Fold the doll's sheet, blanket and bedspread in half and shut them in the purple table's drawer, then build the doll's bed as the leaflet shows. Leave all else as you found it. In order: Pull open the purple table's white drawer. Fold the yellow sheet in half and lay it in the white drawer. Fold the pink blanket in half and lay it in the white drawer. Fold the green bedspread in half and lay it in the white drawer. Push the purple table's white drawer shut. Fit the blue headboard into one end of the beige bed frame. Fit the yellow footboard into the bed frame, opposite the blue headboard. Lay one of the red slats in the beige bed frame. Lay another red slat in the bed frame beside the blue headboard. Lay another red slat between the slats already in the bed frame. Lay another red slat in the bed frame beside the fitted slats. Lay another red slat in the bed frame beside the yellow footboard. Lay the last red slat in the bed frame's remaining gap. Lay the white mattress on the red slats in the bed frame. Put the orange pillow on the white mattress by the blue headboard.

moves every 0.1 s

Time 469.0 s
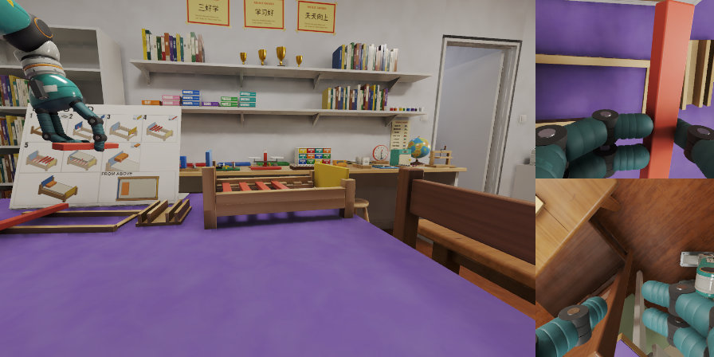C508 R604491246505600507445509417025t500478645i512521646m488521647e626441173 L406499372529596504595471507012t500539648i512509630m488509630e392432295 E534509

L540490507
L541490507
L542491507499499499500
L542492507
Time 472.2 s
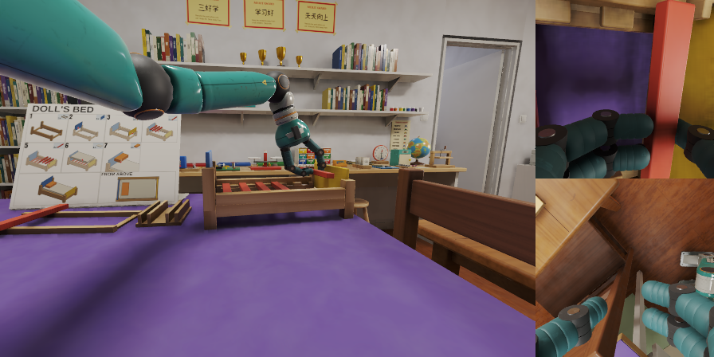C508 R604492246505600507445509417025t500478645i512521646m488521647e626441173 L530518398537593508590462521012t500539648i512509630m488510630e455476342 E534509

L501508500
hold
hold
hold
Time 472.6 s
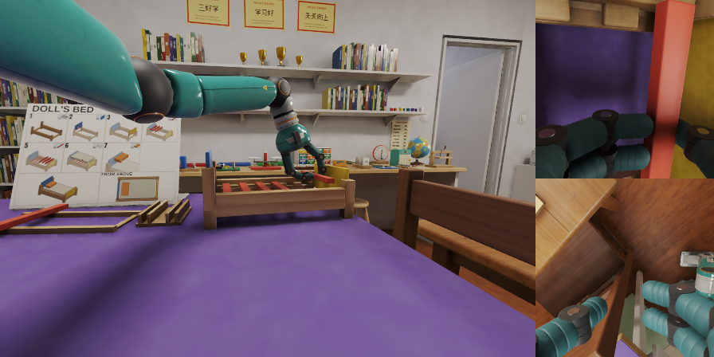C508 R604492246505600507445509417025t500478645i512521646m488521647e626441173 L530520398537593508590462521012t500539648i512509630m488510630e455477342 E534509

L500502500500500499500
L500503500
L500504500501500498500
L501504500501500497500
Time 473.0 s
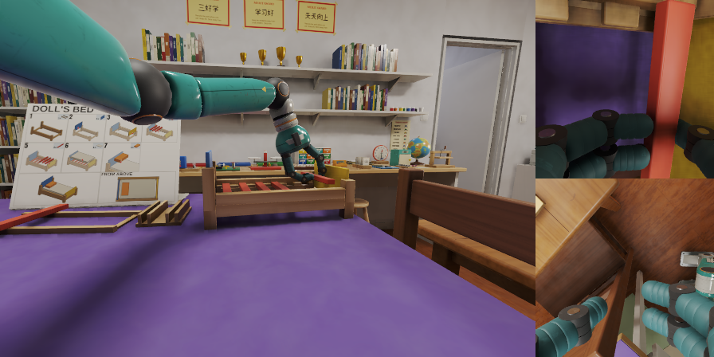C508 R604492246505600507445509417025t500478645i512521646m488521647e626441173 L530521398538592509590461520012t500539648i512510630m488510629e454478342 E534509

hold
L500500501
hold
hold
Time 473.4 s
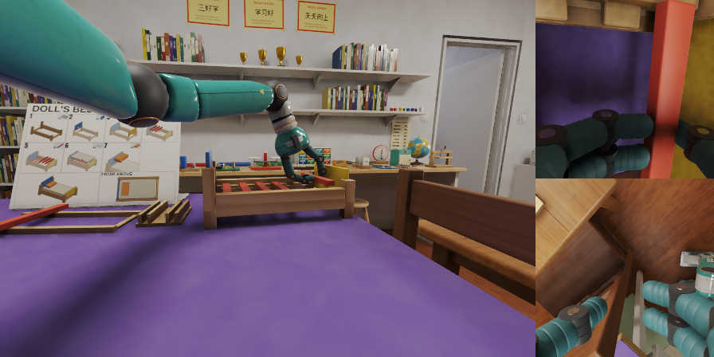C508 R604492246505600507445509417025t500478645i512521646m488521647e626441173 L530522398540591509589459520012t500539648i512510630m488510629e453479342 E534509

hold
L500501500
L500502500
L500504500501499500500
L500505500
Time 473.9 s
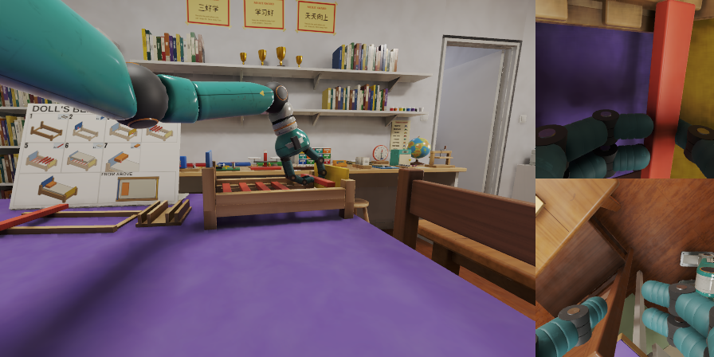C508 R604492246505600507445509417025t500478645i512521646m488521647e626441173 L531523398540591510589459521012t500539648i512509630m488510629e453479342 E534509

L499506500
L500506500
L500505500
L500505500
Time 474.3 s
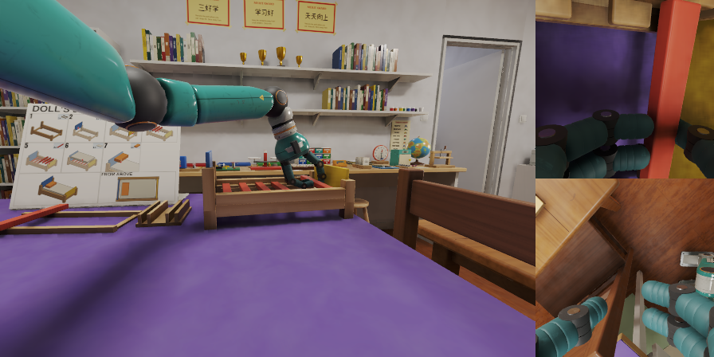C508 R604492246505600507445509417025t500478645i512521646m488521647e626441173 L530525398540591510589459521012t500539648i512510629m488510630e452480342 E534509

L500505500
L500506500
L500506500
L500505500
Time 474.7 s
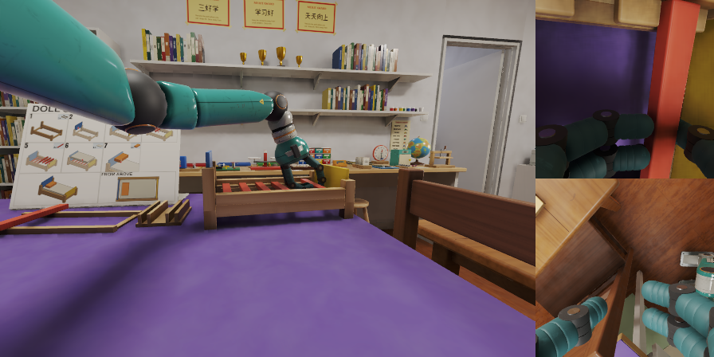C508 R604492246505600507445509417025t500478645i512521646m488521647e626441173 L530527398540591510589459521012t500539648i512510629m488510629e452481341 E534509

L500504500
L500504500
L500502500
L500500500
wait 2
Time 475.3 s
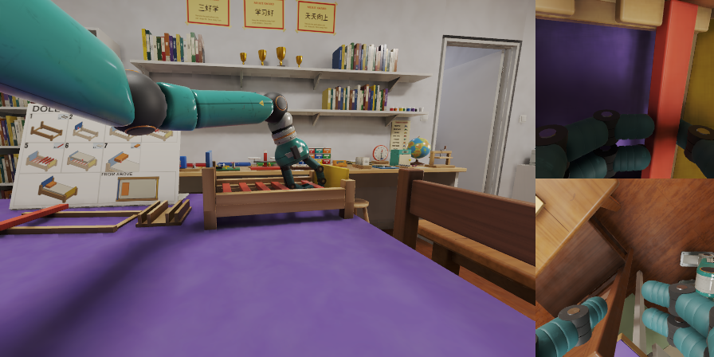C508 R604492246505600507445509417025t500478645i512521646m488521647e626441173 L530528398540591510589459521012t500539648i512510629m488510629e452482341 E534509

hold
hold
hold
Lt500506498i500493506m500493506
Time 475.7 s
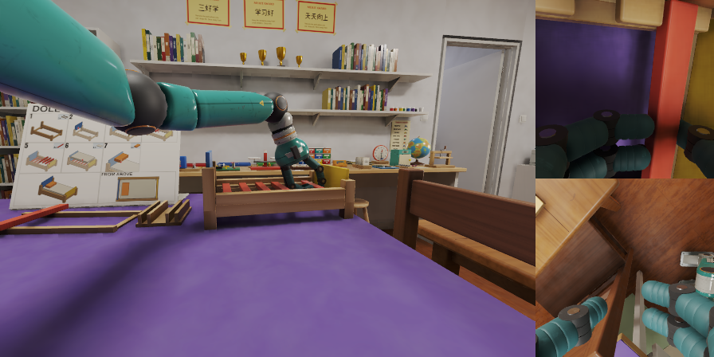C508 R604492246505600507445509417025t500478645i512521646m488521647e626441173 L530528398540591510589459521012t500539648i512510629m488510629e452482341 E534509

Lt500507498i500490508m500490508
Li500489507m500489507
Lt500504499i500492506m500493506
Li500498503m500498503
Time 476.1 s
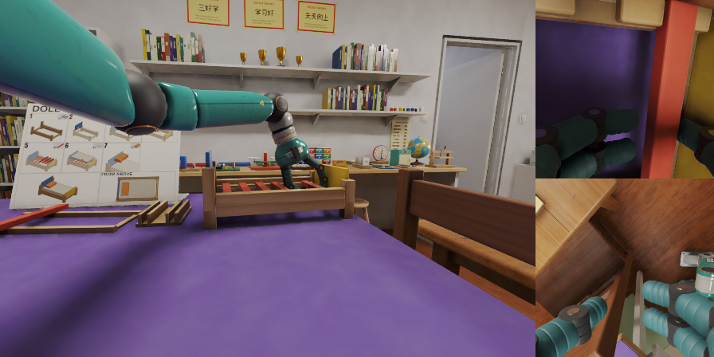C508 R604492246505600507445509417025t500478645i512521646m488521647e626441173 L530528398540591510589459521028t500545646i512500637m488500636e452482341 E534509

Li500502502m500502502
Li500505501m500501502
Li500501502m500500502
Li500498503m500499503
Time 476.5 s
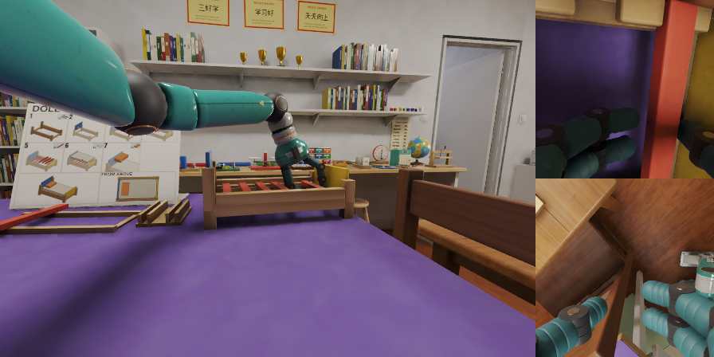C508 R604492246505600507445509417025t500478645i512521646m488521647e626441173 L530528398540591510589459521028t500546646i512502640m488500640e452482341 E534509

Li500497502m500499502
hold
hold
L500493500
L500486500
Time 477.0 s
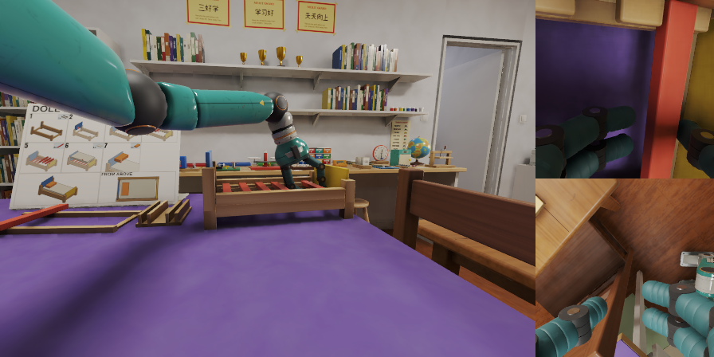C508 R604492246505600507445509417025t500478645i512521646m488521647e626441173 L530527398540591510589459521030t500546645i512500642m488499642e452481341 E534509

L500480500500501501500
L499479500
L497478500500500502500
L495479499
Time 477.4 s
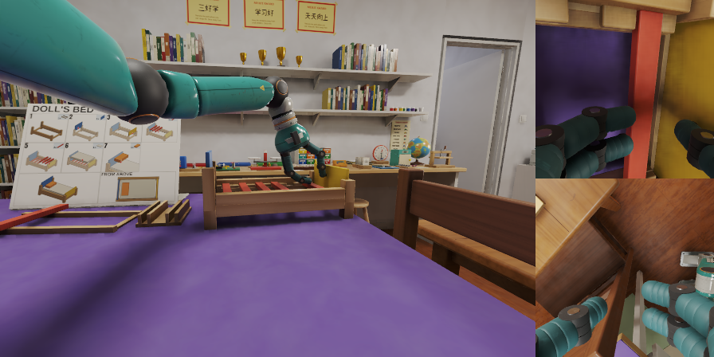C508 R604492246505600507445509417025t500478645i512521646m488521647e626441173 L530518398538592510590460520030t500546645i512499642m488499642e453477342 E534509

L494480498499500503500
L494484498499500503500
L496491499
L498498500500500501500
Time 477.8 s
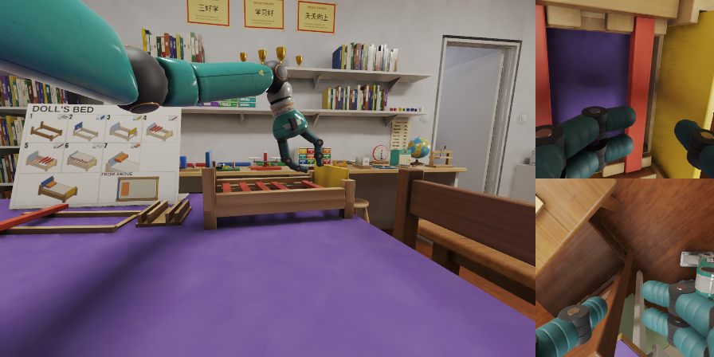C508 R604492246505600507445509417025t500478645i512521646m488521647e626441173 L527512397535593509591463521030t500546645i512499642m488499642e452473342 E534509

hold
hold
L499498500500500501500t500498500i500479505m500479505
L496495499t500488500
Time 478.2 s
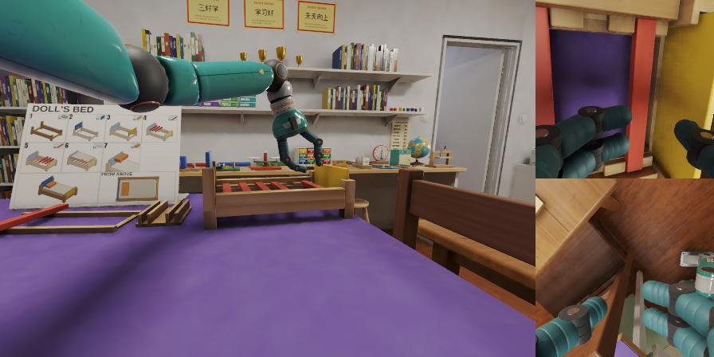C508 R604492246505600507445509417025t500478645i512521646m488521647e626441173 L527511397534593510591464521037t500545645i512492644m488492644e453473342 E534509

L491490498499500502500t500488500
L485487497498501503500t500488500
L480482496498501504500t500488500
L475479494498501505500t500488500
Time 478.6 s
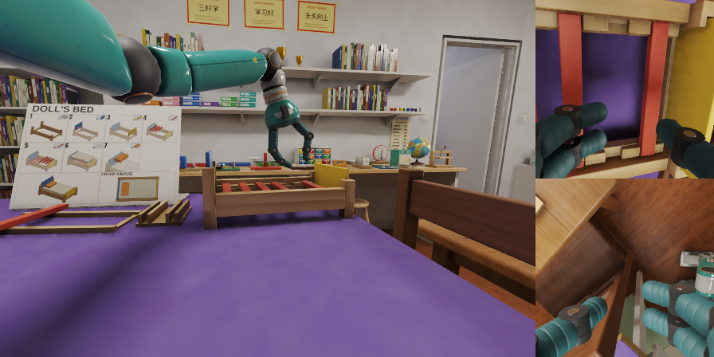C508 R604492246505600507445509417025t500478645i512521646m488521647e626441173 L520505396530595507593469520034t500530646i512479646m488479647e450469342 E534509

L470476493498501505500t500498499i500502499m500502499
L466476492497501506500t500494498i500506498m500507498
L463479492497501506500t500498500i500501500m500501500
L463483491498502505500t500490498i500505499m500505499
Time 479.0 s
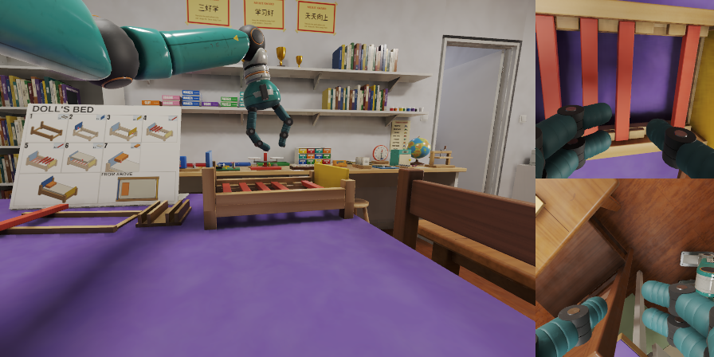C508 R604492246505600507445509417025t500478645i512521646m488521647e626441173 L505496392522597504595478520025t500524645i512482646m488482646e442464341 E534509

L461486491499502505500t500485496i500508498m500508498
L459488490499502505500t500500501i500498500m500498500
L458490490499502505500i500494501m500494501
L458492490499502504500i500492502m500492502
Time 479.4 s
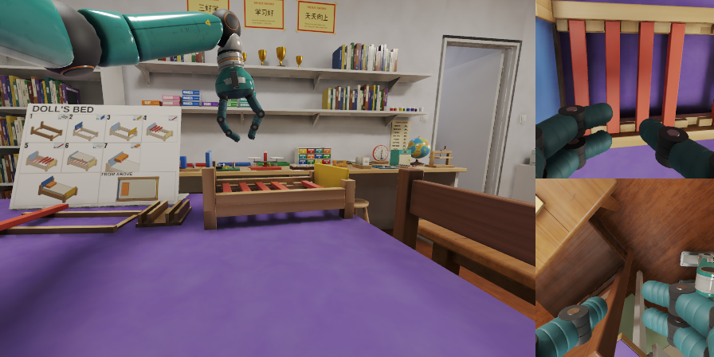C508 R604492246505600507445509417025t500478645i512521646m488521647e626441173 L487491388515599503597484517022t500521645i512481645m488482646e430460338 E534509

L456493489499502504500
L456495489499502504500t500501500
L456496490500502504500
L456498491500502503500
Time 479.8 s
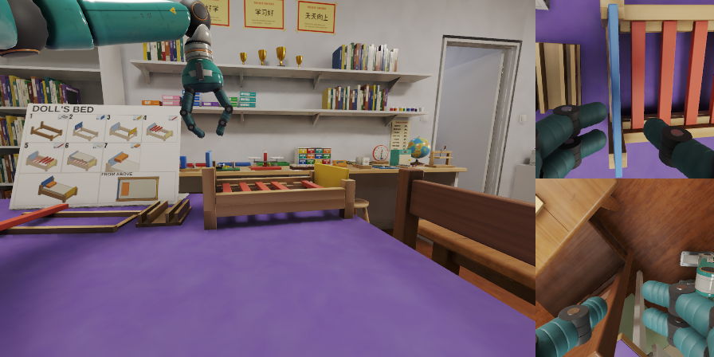C508 R604492246505600507445509417025t500478645i512521646m488521647e626441173 L468489383510599502598490514026t500523645i512479646m488479646e416456331 E534509

L456500491499502503500
L455501491499502503500
L455502491500502503500
L454503491500502503500
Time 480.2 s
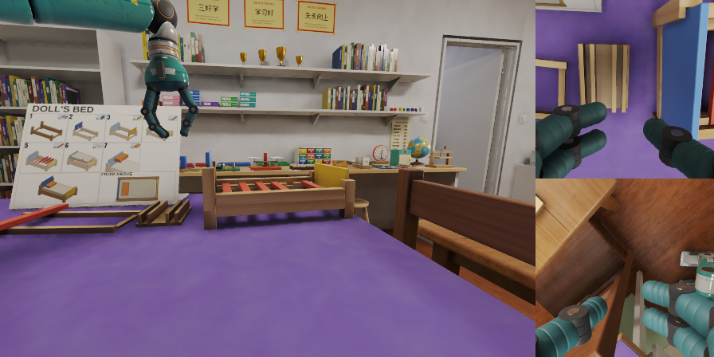C508 R604492246505600507445509417025t500478645i512521646m488521647e626441173 L449489379506600501599494511027t500523645i512479646m488479647e404449321 E534509

L454504491499502502500
L454504492499502502500
L454505492500502503500
L454506492500502503500
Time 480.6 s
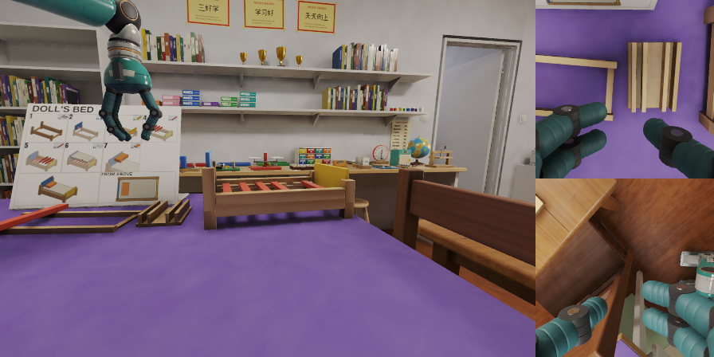C508 R604492246505600507445509417025t500478645i512521646m488521647e626441173 L429492375502600501600498508027t500523645i512479646m488479647e396440309 E534509

L456507492499502502500
L456508492500502501500e492489480
L458509492500501501500
L459509492500501501500
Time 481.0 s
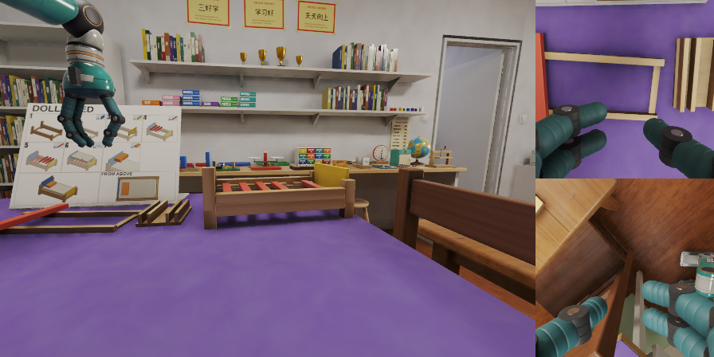C508 R604492246505600507445509417025t500478645i512521646m488521647e626441173 L410495372501600500600499506027t500523645i512479646m488479647e393434300 E534509

L461509493
L462511494
L462517494500500501500
L461523494
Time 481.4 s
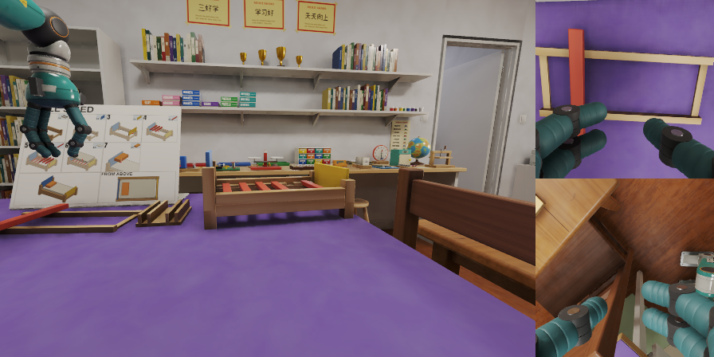C508 R604492246505600507445509417025t500478645i512521646m488521647e626441173 L393501369500600500600500505027t500523645i512479646m488479647e392432295 E534509

L462529494
L465533494
L472537495
L480538497
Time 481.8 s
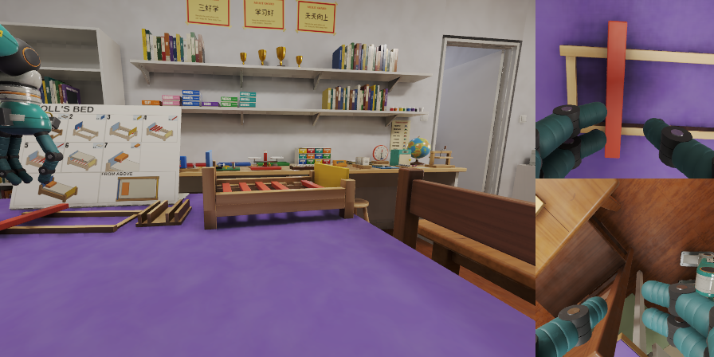C508 R604492246505600507445509417025t500478645i512521646m488521647e626441173 L380516367500600500600500505027t500523645i512479646m488479647e391434296 E534509

L488537498
L494534499
L498528500
L500521500
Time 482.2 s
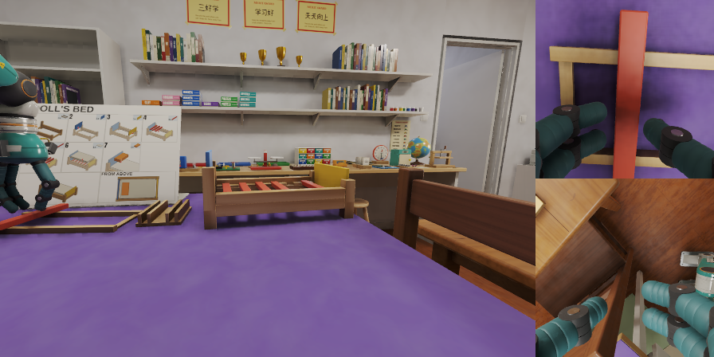C508 R604492246505600507445509417025t500478645i512521646m488521647e626441173 L377528366500600500600500505027t500523645i512479646m488479647e391438300 E534509

L501514500
L500509500
hold
hold
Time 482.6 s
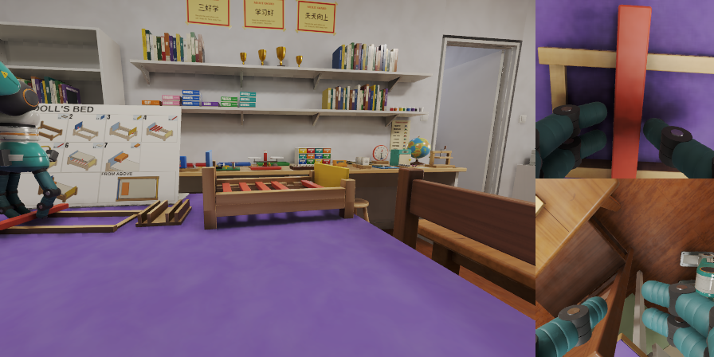C508 R604492246505600507445509417025t500478645i512521646m488521647e626441173 L377533366500600500600500505027t500523645i512479646m488479647e391439301 E534509

L500500500
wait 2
Lt500495500i500504500m500505500
hold
Li500504500m500505500
Lt500495500i500504500m500505500
Lt500500501i500504500m500502500
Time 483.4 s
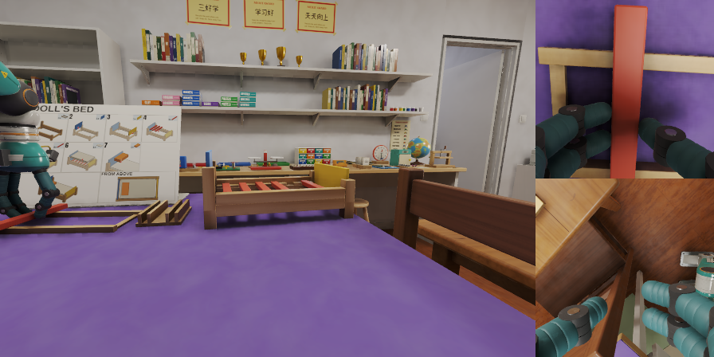C508 R604492246505600507445509417025t500478645i512521646m488521647e626441173 L377533366500600500600500505017t500518646i512483647m488483647e391439301 E534509

Li500505500m500500499
Lt500495498i500503499m500504498
Lt500487495i500507497m500509497
Lt500480491i500511495m500514495
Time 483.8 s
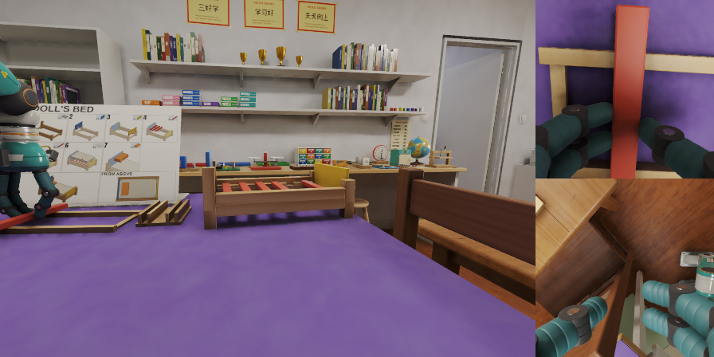C508 R604492246505600507445509417025t500478645i512521646m488521647e626441173 L377533366500600500600500505015t500517645i512484646m488484646e391439301 E534509

Lt500480491i500513495m500515495
Li500514494
Lm500515494
hold
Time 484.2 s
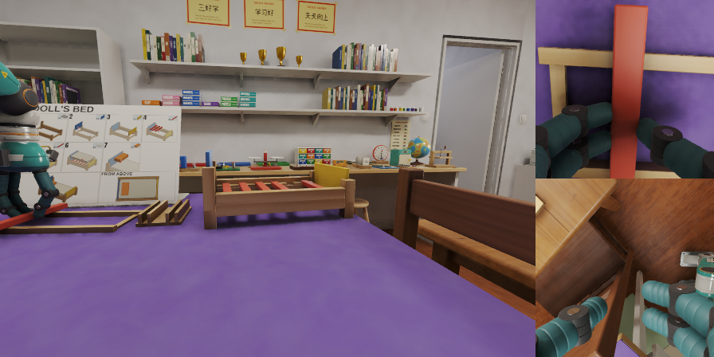C508 R604492246505600507445509417025t500478645i512521646m488521647e626441173 L377533366500600500600500505014t500516645i512485646m488485646e391439301 E534509

hold
L500498500
L500495500
L500489500
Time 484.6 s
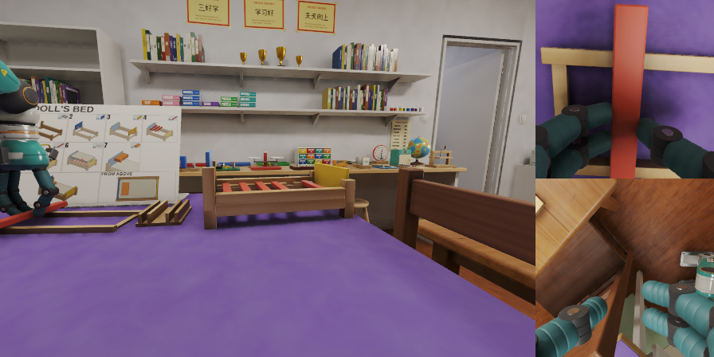C508 R604492246505600507445509417025t500478645i512521646m488521647e626441173 L377531366500600500600500505014t500516645i512485646m488485646e391439301 E534509

L501484501
L501480501
L502477501e497496491
L507474501
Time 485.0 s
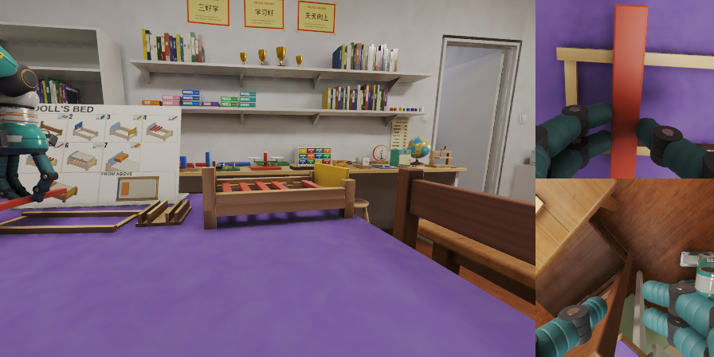C508 R604492246505600507445509417025t500478645i512521646m488521647e626441173 L378522367500600500600500505014t500516645i512485646m488485646e391437298 E534509

L514471502
L522470503500499500500
L529471505
L535473505500499499500
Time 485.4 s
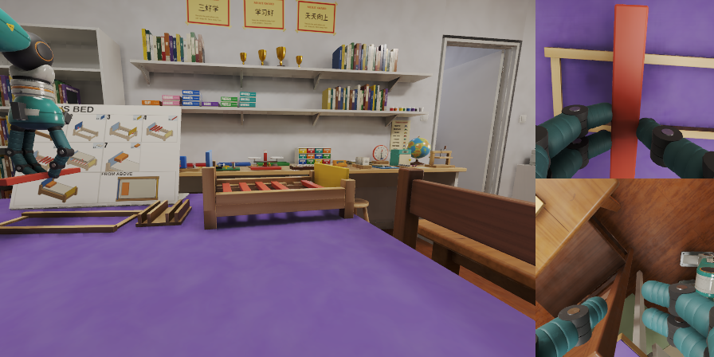C508 R604492246505600507445509417025t500478645i512521646m488521647e626441173 L389510368499600500600501506014t500516645i512485646m488485646e391434295 E534509

L538476506499498499500
L540478506
L540482506500499500500
L538485506500499500500
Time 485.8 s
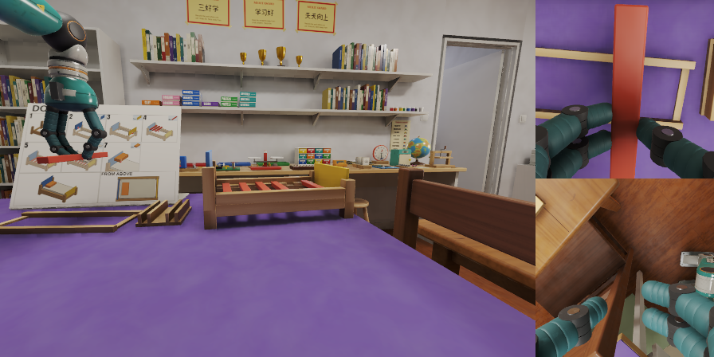C508 R604492246505600507445509417025t500478645i512521646m488521647e626441173 L403502371500600500600500508014t500516645i512485646m488485646e392433297 E534509

L537488506500499500500
L536490506500499500500
L537490506
L538490507500499499500
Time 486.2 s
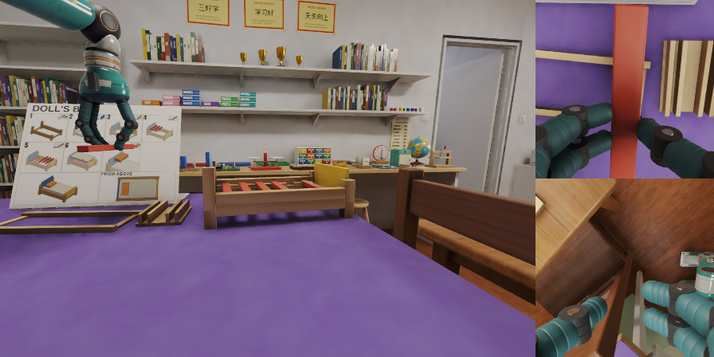C508 R604492246505600507445509417025t500478645i512521646m488521647e626441173 L421496374500600500600500510014t500516645i512485646m488485646e394435303 E534509

L539491508
L539492508500499500500
L540492508
L541493508500499500500
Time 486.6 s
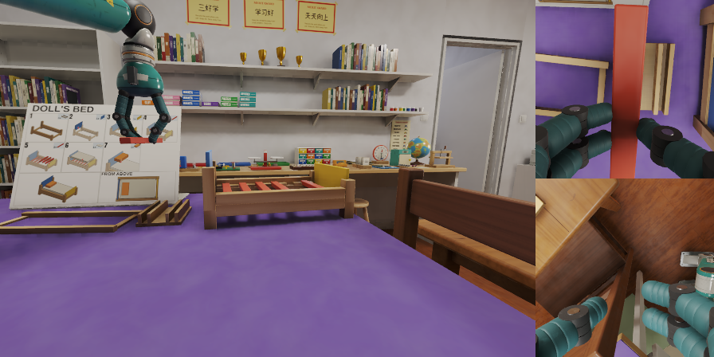C508 R604492246505600507445509417025t500478645i512521646m488521647e626441173 L438492377500600500599500511014t500516645i512485646m488485646e398443313 E534509

L541494508
L541495508500499500500e523520528
L541495508
L541496508500499500500
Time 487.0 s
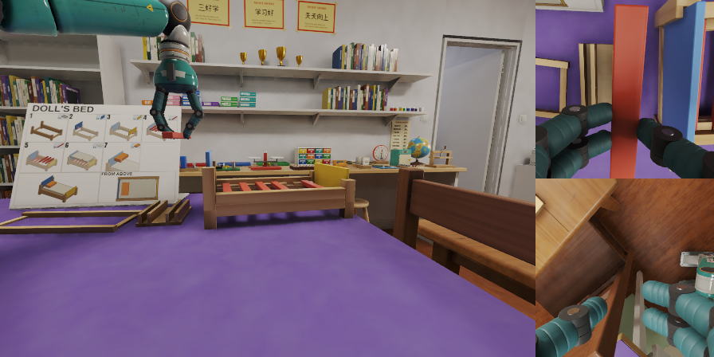C508 R604492246505600507445509417025t500478645i512521646m488521647e626441173 L456490381500600500599500512014t500516645i512485646m488485646e408452325 E534509

L540498508
L540499509500499500500
L540500509500499500500e533502517
L542501509500498500500e533496514
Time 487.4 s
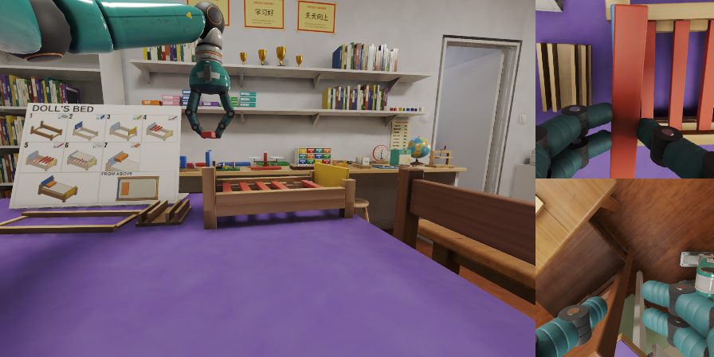C508 R604492246505600507445509417025t500478645i512521646m488521647e626441173 L473490384500600500599500514014t500516645i512485646m488485646e422456334 E534509

Re499497499 L543500510e536495513
L545502510500498500500e539495511
Re501503500 L546504511500498500500e542497511
L546503512501498499500
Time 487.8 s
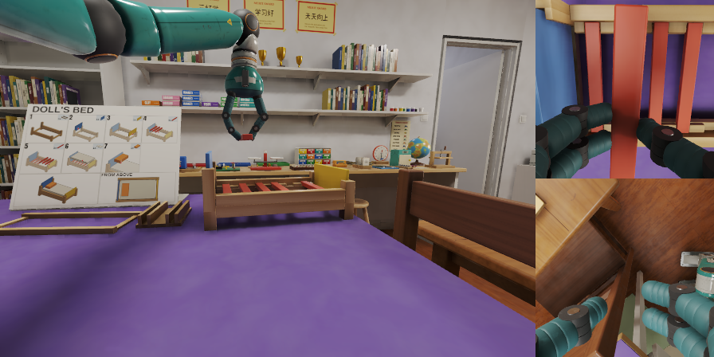C508 R604492246505600507445509417025t500478645i512521646m488521647e626441173 L493491389500600499599500517014t500516645i512485646m488485646e439455339 E534509

L545506511500498500500
L543505510500498500500
L541506510501498500500
L537507509
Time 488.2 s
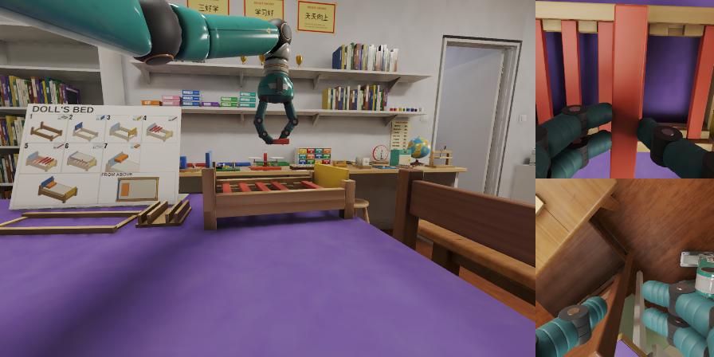C508 R604492246505600507445509417025t500478645i512521646m488521647e626442173 L511493394500600499598500520014t500516645i512485646m488485646e460455341 E534509

L533509508501499500500
L527510507500499500500
L522513506
L517523504
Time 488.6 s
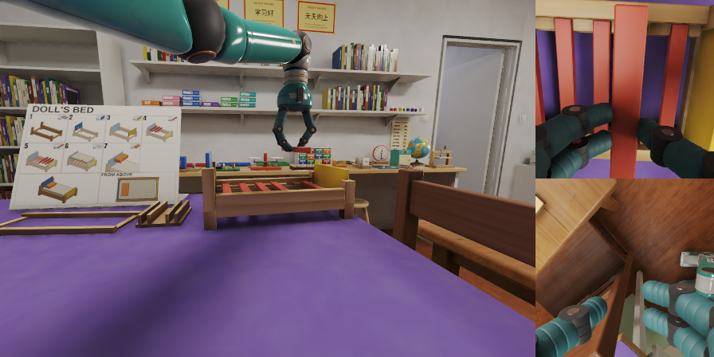C508 R604492246505600507445509417025t500478645i512521646m488521647e626442173 L522499396500600499598501521014t500516645i512485646m488485646e477455339 E534509

L513532503
L507534502
L503530501
L501524500
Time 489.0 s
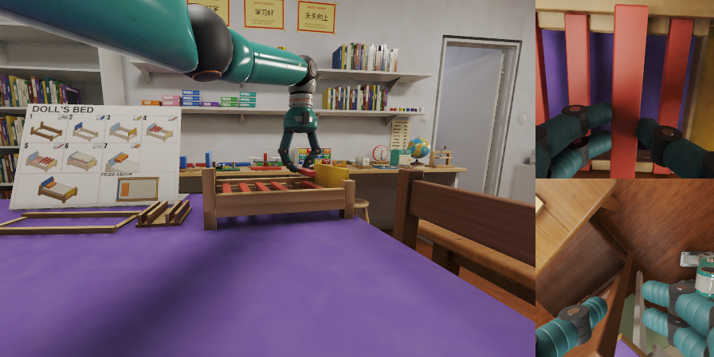C508 R604492246505600507445509417025t500478645i512521646m488521647e626442173 L525512397500600499598501521014t500516645i512485646m488485646e480462338 E534509

L501518500
L500511500
L500507500
hold
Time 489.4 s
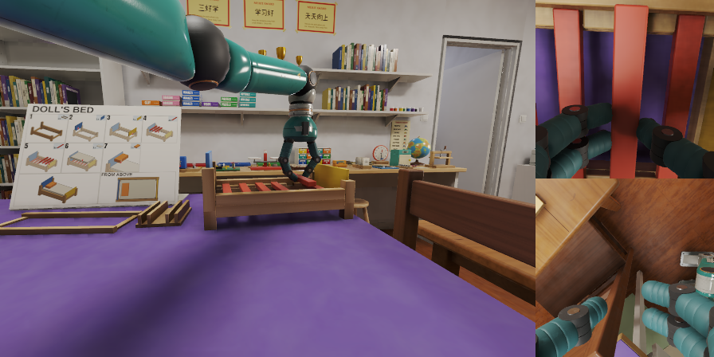C508 R604492246505600507445509417025t500478645i512521646m488521647e626442173 L525517397500600499598500521014t500516645i512485646m488485646e478465339 E534509

hold
hold
L500500500500500501500
hold
L500500500499500502500
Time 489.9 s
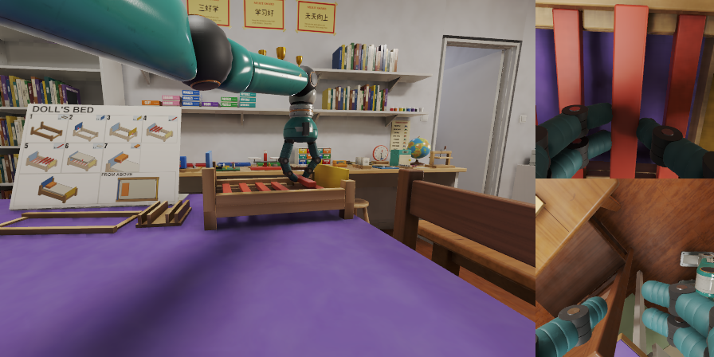C508 R604492246505600507445509417025t500478645i512521646m488521647e626442173 L525517397499600499598501521014t500516645i512485646m488485646e479465339 E534509

L500500500
hold
L500500500500500501500
hold
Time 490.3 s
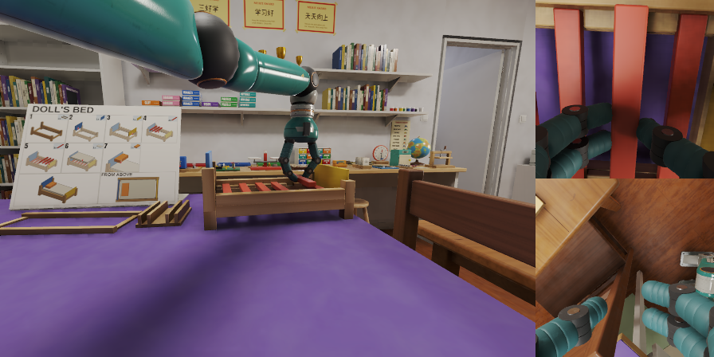C508 R604492246505600507445509417025t500478645i512521646m488521647e626442173 L525517397497600498598503521014t500516645i512485646m488485646e482465338 E534509

hold
hold
L499501500
L499503500
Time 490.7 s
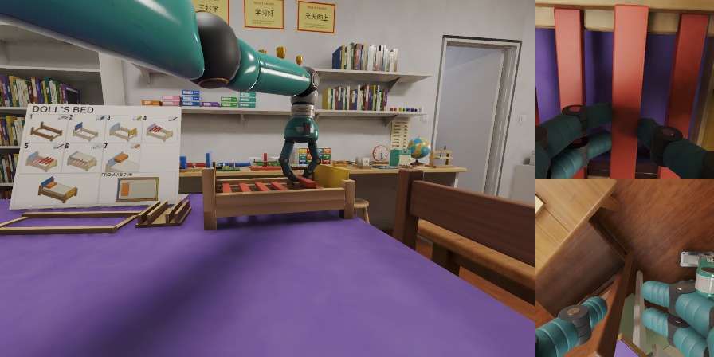C508 R604492246505600507445509417025t500478645i512521646m488521647e626442173 L525517397497600498598504521014t500516645i512485646m488485646e482465338 E534509

L500504500
L500505500
L500506500
L500506500500500499500
